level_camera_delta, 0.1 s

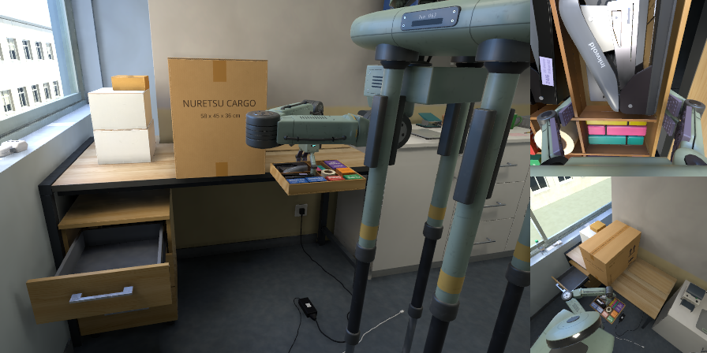R 172 409 1229, -1 100 2, -26 -3 96, 108. Base. Camera 1194, 1 33 94, 100 -2 0

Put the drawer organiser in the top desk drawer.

R500496500497500499473 B505504508
